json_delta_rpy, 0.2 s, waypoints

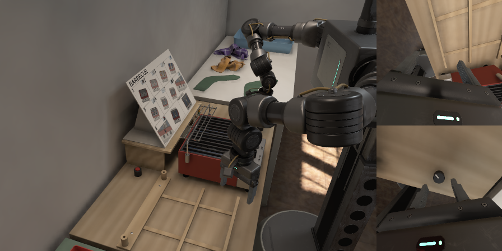R 294 -280 77, 0 0 -100, 33 -94 0, 56. L 451 388 192, 0 0 -100, 76 -65 0, 94. Base. Camera 536 1084 859, 8 -84 -53, -99 -11 2

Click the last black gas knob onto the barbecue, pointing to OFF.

{"right": {"position": {"x": 0.0, "y": 0.0, "z": -10.0}, "rotation": {"roll": 0.1, "pitch": -0.1, "yaw": -0.3}}, "left": {"position": {"x": 0.2, "y": -0.3, "z": 0.3}}, "base": {"forward": -0.1, "left": 0.0, "turn_left": 0.0}}
